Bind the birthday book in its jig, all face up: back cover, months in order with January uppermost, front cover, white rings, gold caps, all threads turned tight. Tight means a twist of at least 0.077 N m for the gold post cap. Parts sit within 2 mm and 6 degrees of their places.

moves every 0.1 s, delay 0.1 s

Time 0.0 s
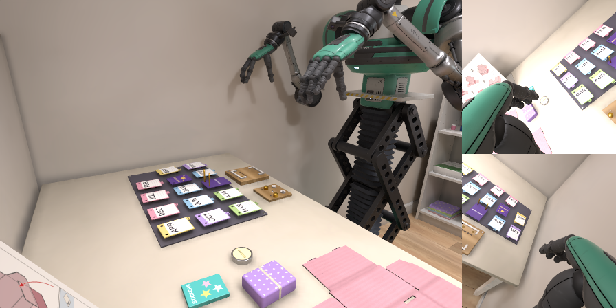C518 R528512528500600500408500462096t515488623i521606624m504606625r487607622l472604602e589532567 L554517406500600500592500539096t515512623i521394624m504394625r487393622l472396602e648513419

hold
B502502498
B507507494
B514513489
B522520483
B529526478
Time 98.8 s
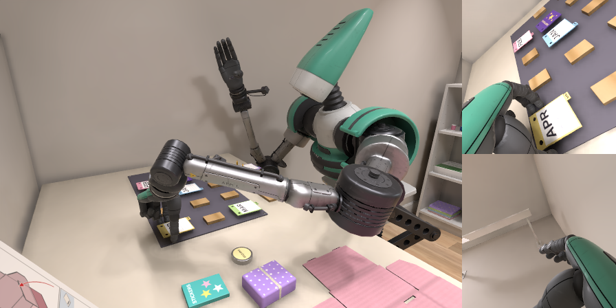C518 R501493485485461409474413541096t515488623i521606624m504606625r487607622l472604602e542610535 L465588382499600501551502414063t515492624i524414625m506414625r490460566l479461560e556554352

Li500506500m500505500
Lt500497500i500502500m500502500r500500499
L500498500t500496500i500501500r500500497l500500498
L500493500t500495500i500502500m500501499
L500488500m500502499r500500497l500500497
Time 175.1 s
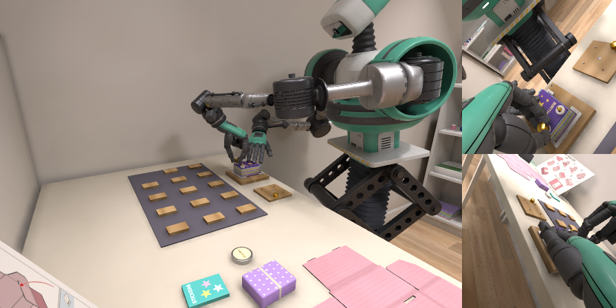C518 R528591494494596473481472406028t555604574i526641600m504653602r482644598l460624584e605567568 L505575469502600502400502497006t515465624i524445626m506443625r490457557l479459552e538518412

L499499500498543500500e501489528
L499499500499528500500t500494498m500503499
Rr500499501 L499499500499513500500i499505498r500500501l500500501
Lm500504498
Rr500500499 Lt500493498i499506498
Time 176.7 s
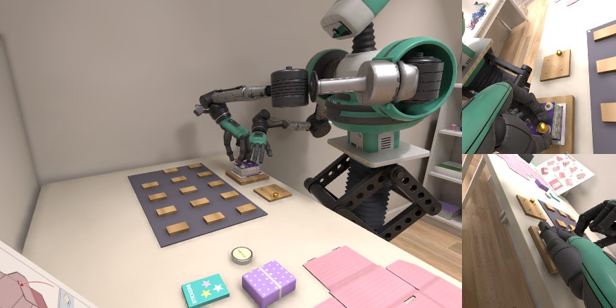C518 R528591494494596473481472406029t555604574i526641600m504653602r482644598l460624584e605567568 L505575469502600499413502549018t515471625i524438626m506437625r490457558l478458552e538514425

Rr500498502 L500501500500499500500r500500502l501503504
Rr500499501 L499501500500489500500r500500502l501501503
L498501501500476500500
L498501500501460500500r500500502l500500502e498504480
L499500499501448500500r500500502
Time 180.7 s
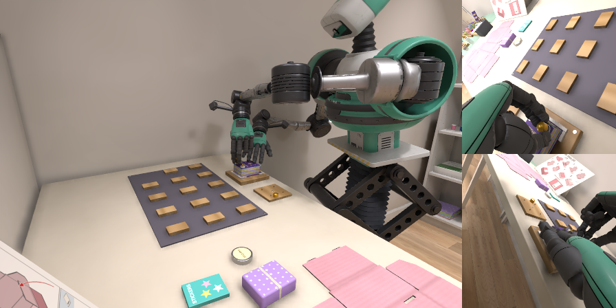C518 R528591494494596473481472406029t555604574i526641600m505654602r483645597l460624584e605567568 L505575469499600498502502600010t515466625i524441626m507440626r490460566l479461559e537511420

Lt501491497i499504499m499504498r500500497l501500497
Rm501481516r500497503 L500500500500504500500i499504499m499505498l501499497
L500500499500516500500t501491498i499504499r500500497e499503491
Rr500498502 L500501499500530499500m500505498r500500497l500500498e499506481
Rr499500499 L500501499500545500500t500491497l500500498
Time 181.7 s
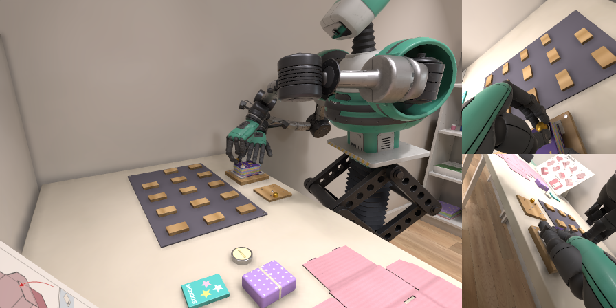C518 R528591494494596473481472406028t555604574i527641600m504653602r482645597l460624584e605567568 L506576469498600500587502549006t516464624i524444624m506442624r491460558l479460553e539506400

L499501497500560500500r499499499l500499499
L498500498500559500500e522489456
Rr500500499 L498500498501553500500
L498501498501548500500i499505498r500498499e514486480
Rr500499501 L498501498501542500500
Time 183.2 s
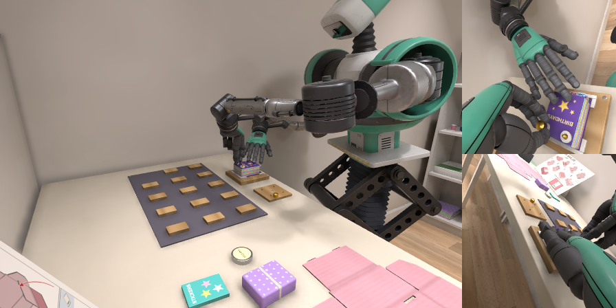C518 R528591494494596473481472406029t555604574i527641600m504653602r482645597l460624584e605567568 L505576468500600502466502406005t515463624i524443625m506441625r490457556l478458551e546519382

L498500502500560500500e480493564
Rm501482517 L498499502500560500500
Rm501481517r500499501 L498499503499561500500
L499500503499561500500
L500499502499555500500
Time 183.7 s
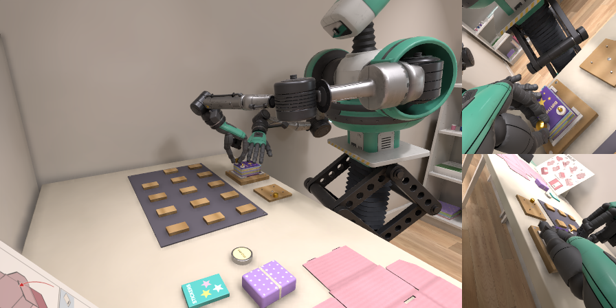C518 R528591494494596473481472406029t555604574i527641600m504654602r483645597l460624584e605567568 L505576469501600501401501484005t515462624i524443625m506441625r490457556l478458551e538518412

L500499502499544500500e500488530
Rm501482516 L500499501498529500500
L500499501498514500500
hold
Rm501482516
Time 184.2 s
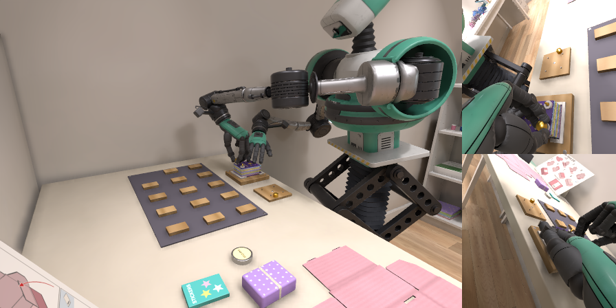C518 R528591494494596472481472406029t555604574i527641600m505654602r483645597l460624584e605567568 L505576469501600499413502549005t515463624i524443625m506441625r490457556l478458551e538514426

Rr499499501
Rm501482515
hold
Rm501481515
hold
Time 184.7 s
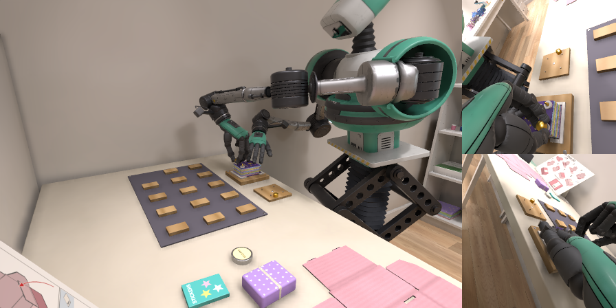C518 R528591494494596472481472406029t555604574i527641600m504653602r482645597l460624584e605567568 L505576469501600499413502549005t515463624i524443625m506441625r490457556l478458551e538514426

Rm501480517
Rm501480517
hold
Rr500499502 Lt498492497i499504499m500505498
Lt499497499i500501499m500502499
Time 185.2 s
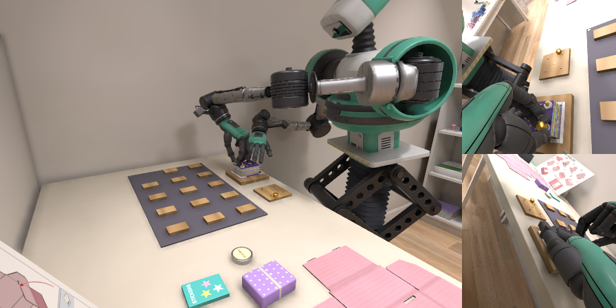C518 R528591494494596473481472406028t555604574i527641600m504653601r482645597l460624584e605567568 L505576469501600499413502549005t515463624i524443625m506441625r490457556l478458551e538514426

Lt500501500i500499500m500499500
Rr501500500 L500499500t500501500i500499500
Lt500502500i500498500m500498500
Lt500502500i500498500m500497500
Rm502481518 Lt500503500i500496500m500496500
Li500497500m500498500
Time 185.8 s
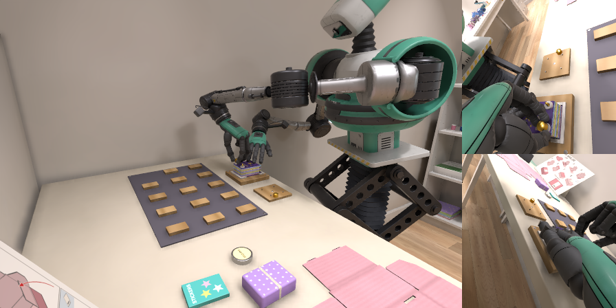C518 R528591494494596473481472406028t555604574i527641600m504653601r482646597l460624584e605567568 L505576469501600499413502549011t515466624i524440625m506438625r490457556l478458551e538514426

Lt500503500r500501502l500500502
Ri500502497m501481517r500500499 Li500499500r500502506l501502505
L500500500501498500500t500502500i499499500r500501504l500501503
Rr500499501 L500500500501487500500l500502505
L499499500500473499500r500502504e500502489
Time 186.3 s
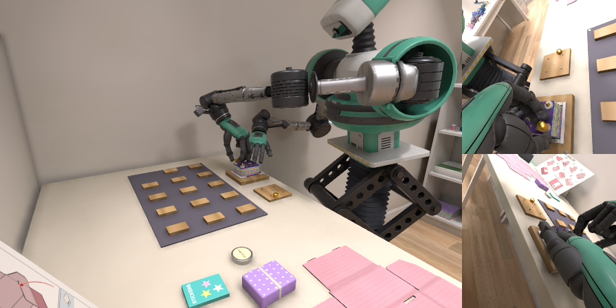C518 R528591494494596473481472406029t555604574i527641600m504654602r483645596l460624584e605567568 L505576469501600499412502548018t515469624i524437625m506436625r490459561l478460555e538514426

L499499499500458499500l501501503
L499499498500447500500l501500502
L500499497501441500500r500500502e501507444
L500499498501439500500
L501499499501439499500r500499501e512503436
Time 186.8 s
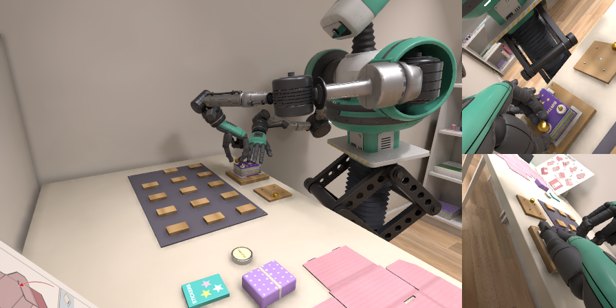C518 R528591494494596472481472406028t555604574i527641600m505654602r483645597l460624584e605567568 L505575469501600500403501475018t515470624i523437625m506436625r490461565l479461559e538517410

L501500499501440499500
Rr499499501 L501500498501440500500e522496440
L501501499501441500500
L501500500502447500500e520481460
L502500500502455500500
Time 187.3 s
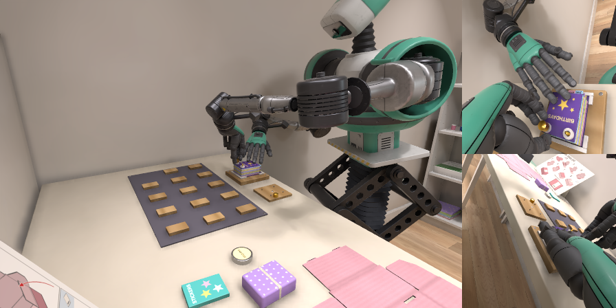C518 R528591494494596472481472406028t555604574i527641600m504654602r482645597l460624584e605567568 L505575468501600501476501403018t515470624i523437625m506436625r490460566l479461560e546516380

L501499500501460500500e510468484
L501500501500462500500
L501500501500464500500e503479497
Rm501480517 L501501501500466500500e502498497
L500501500500463500500
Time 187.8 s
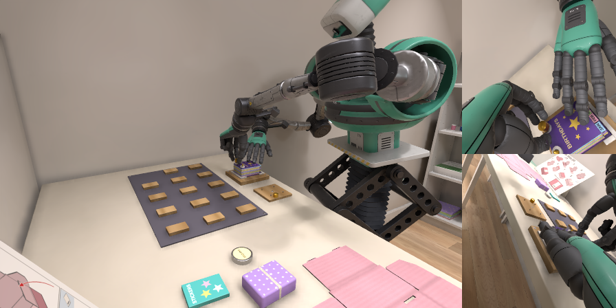C518 R528591494494596472481472406028t555604574i527641600m504654602r482645597l460624584e605567568 L506575469499600502546502411018t515470624i523437625m506436625r490460566l479461560e551502373

L499500500500458500500
Rm501481516 L499499501500454500500
L499500502500448500500e483511527
L498500502500443500500
L498500502499440501500e476511550
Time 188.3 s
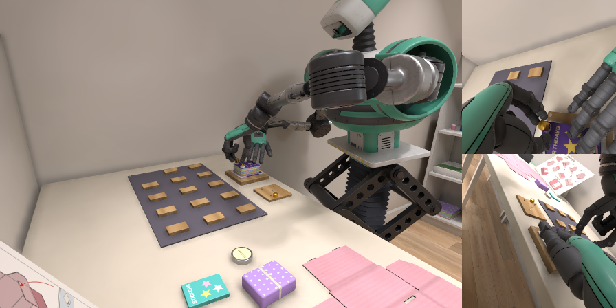C518 R528591494494596472481472406028t555604574i527641600m504653602r482645598l460624584e605567568 L506575469499600502595502468018t515470624i523437625m506436625r490460566l479461560e547508378

L499501501499439500500
Rr501500500 L500501501499439500500e483516557
L500500501499439499500e488501555
Rm502481516 L500500502499440499500e491485556
L499499502499441499500
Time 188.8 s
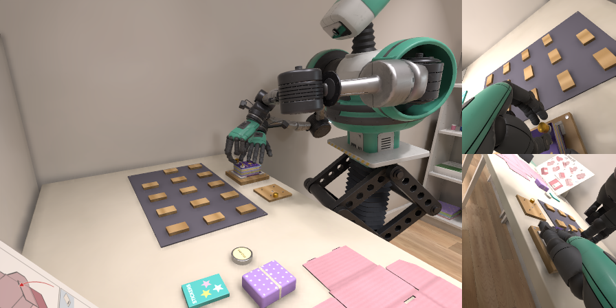C518 R528591494494596472481472406028t555604574i527641600m504653602r483645597l460624584e605567568 L505575469497600500574502568018t515470624i523437625m506436625r490460566l479461560e538513403

Rm501482516 L499500501499449499500e499505536
Rr500500501 L500500500500461498500e500500527
L500500500500477499500
Rm501481517
hold
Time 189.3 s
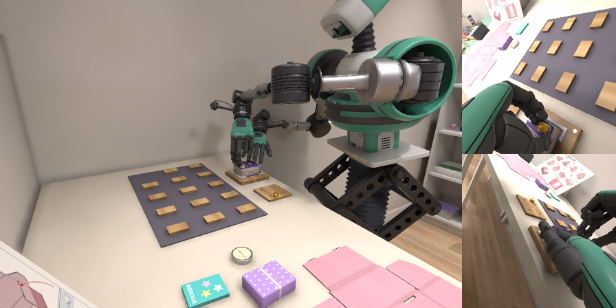C518 R528591494494596473481472406028t555604574i527641600m505654601r483646597l460624584e605567568 L505575469499600498504502600018t515470624i523437625m506436625r490460566l479461560e537511420

hold
Rr499499500
hold
hold
Rm501481517 L499501499
Rr500501498
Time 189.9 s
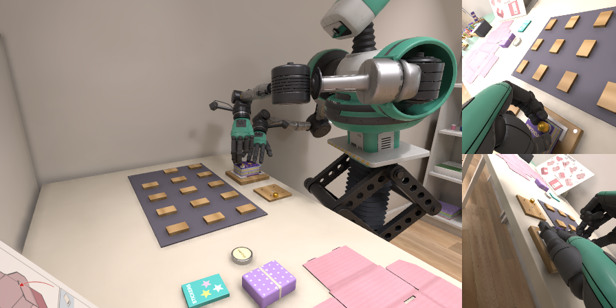C518 R528591494493596472481472406028t555604574i527641600m504653602r482644599l460624584e605567568 L505575470499600498503502600018t515470624i523437625m506436625r490460566l479461560e537512420

Rr500501498
Rr500501498
Rr500501497
Rm501482516r500501497 Lt500498500m500502500
Rr499502496 Lt500496500i500503500m500505500
Rr499502495
Rr499503494 Lt500496500i500503500m500505500
Rr500502496 Lt500497500i500503500
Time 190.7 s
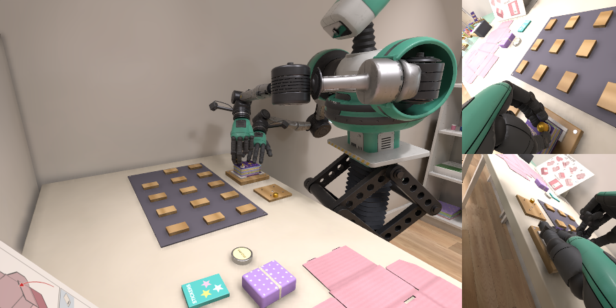C518 R528591494494596472481472406028t555604574i527641600m504653602r482646597l460624584e605567568 L505576469499600498503502600012t515467624i523439625m506440625r490460566l479461560e537512420

Rr501499501 Lt500501500i500503501m501500500
Rr501498504 Lt500499499i500499500m500501499
Lt501494498i500500499m500504498r500500499l500500499
Rr500499502 Lt501489497i500502498m499506497r500500497l500500497
Lt501488497i499504499m500507498l501500497
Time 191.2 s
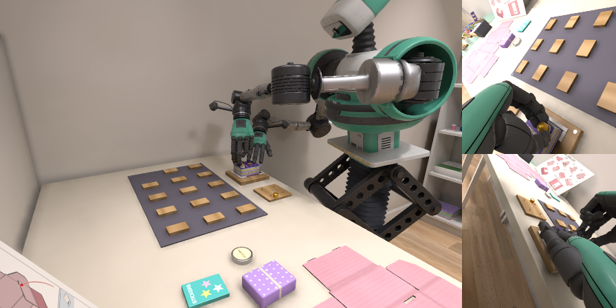C518 R528591494494596472481472406029t555604574i527641600m504653602r482646596l460624584e605567568 L505576469500600498503502600010t515466624i523441625m506442625r490460566l479461559e537512420

L499500500500502500500m500506498r500500497
L499500499500513500500t501492497i499503499m500505498r500500497l501499498e499501494
L499500499500527500500t500493498i500502499l500500498e499504485
L499500499500542500500r500500497l500500498
L499500499500553501500t500491497l500500498
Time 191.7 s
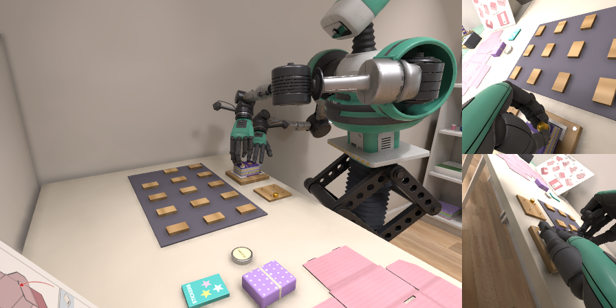C518 R528591494494596472481472406029t555604574i527641600m504654602r482645597l460624584e605567568 L505576469499600498522502598007t515464624i523442624m506443625r490460561l479460555e537512417

L500500498500558501500t500489497r500499497l500499498
L500500498500560500500t501488496i499503499m500505498l500499498
L499500498500560500500t500487496l500499498e512481451
L499500498500560500500r499499499
L499500498500560500500l500499499e521486449
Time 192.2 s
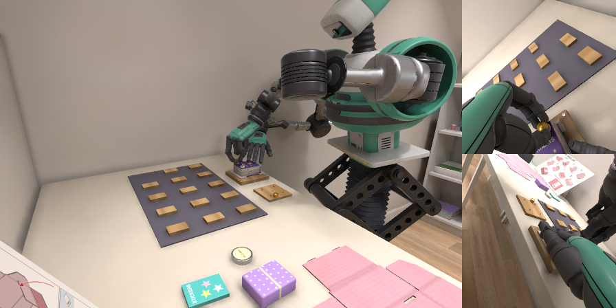C518 R528591494494596472481472406029t555604574i527641600m504653602r482645597l460624584e605567568 L506576469498600500594502533007t516464624i523442624m506443625r491459557l479459552e540504396

L499501498500559500500
L499500498501554500500t499489496i500504499r500499499e520490466
L499501498501548499500
L498501499501543499500i499505498m499507497r500499499
L498500499501536499500e504484499
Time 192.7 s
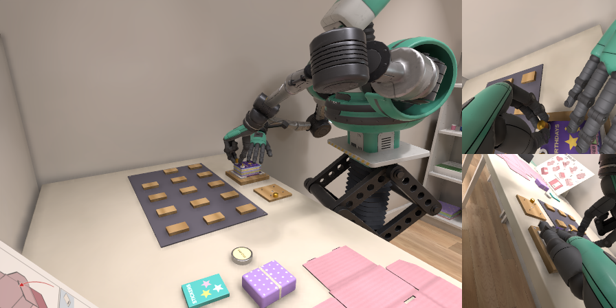C518 R528591494494596473481472406029t555604574i527641600m504653602r482645597l460624584e605567568 L506576468498600501579502439006t516463623i524441625m507442625r490458556l478458551e549498376

L498500499501531500500
L498500500501529500500e499513498
L498500500501530499500e500539491
L498499500501536499500e498557496
L498499500501541500500e496559506
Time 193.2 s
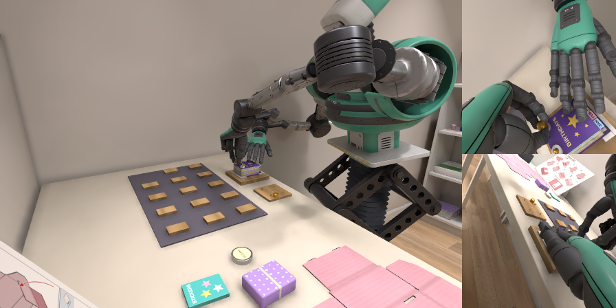C518 R528591494494596473481472406029t555604574i527641600m504653602r482645597l460624584e605567568 L505576468499600502532502405006t515463623i523441624m506443625r490457556l478458551e550501374

L498500500500546500500
Rm501481516 L498500500500553500500
L498500501500558501500
L498500501500560501500
L499500501500561500500t498491497m500506497r500499500e480494563
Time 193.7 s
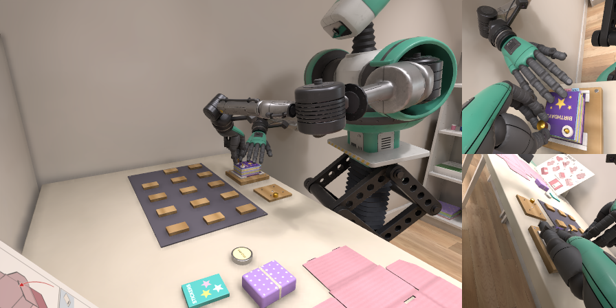C518 R528591494494596473481472406029t555604574i527641600m504653602r482645597l460624584e605567568 L505576468501600502449503414006t515463623i523441624m506443625r490457556l478458551e544520387

L499500502499561500500
L499499502499561501500e491488564
L499499501499561502500
Rm501481517r500499501 L499499501498556502500
L499500501498545501500
